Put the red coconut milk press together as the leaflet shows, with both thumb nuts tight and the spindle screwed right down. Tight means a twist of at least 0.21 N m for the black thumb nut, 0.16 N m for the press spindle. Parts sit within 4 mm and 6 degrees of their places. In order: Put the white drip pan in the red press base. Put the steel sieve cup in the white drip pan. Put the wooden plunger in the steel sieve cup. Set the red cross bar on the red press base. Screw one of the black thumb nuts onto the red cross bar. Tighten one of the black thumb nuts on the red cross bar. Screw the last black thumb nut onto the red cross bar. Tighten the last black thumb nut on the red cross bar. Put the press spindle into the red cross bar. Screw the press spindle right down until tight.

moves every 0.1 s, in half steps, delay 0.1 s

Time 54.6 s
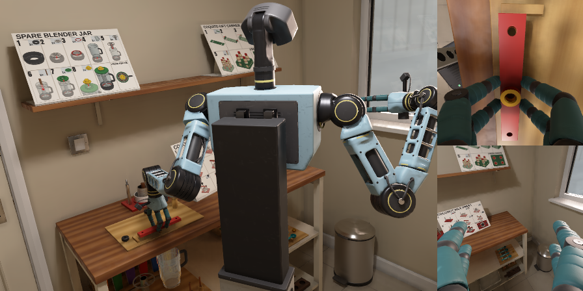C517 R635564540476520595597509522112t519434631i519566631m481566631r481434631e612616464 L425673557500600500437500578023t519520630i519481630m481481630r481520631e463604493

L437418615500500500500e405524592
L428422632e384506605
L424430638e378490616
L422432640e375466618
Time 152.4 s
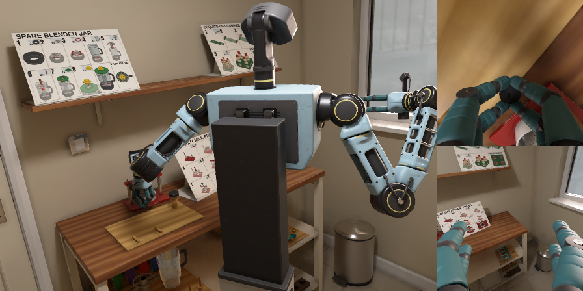C517 R634564540476520595597509522112t519434631i519566631m481566631r481434631e611616464 L401668600500600500403500523000t519506630i519493630m481493630r481507630e429600530

L462438523500402500500
L464444523500402500500
L463448521500402500500
L463450521500402500500
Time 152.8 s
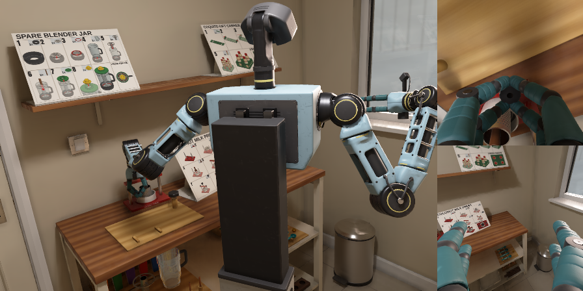C517 R634564540476520595597509522112t519434631i519566631m481566631r481434631e611616464 L395657605500600500404500471000t519506630i519494630m481493630r481506630e429601536

L463450521498400500500e485482539
L462450523498402500500e481474542
L460450523500402500500e475464536
L460450523500402502500e479466540
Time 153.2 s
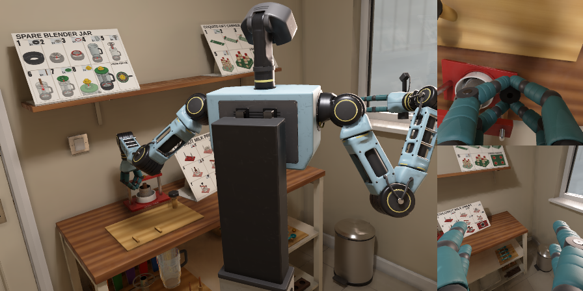C517 R634564540476520595597509522112t519434631i519566631m481566631r481434631e612616464 L389649608500600500434500425000t519506630i519494630m481493630r481506630e427599543

L456450525500402502500
L452450528500402502500
L450458528500410500500
L454470528500422502500
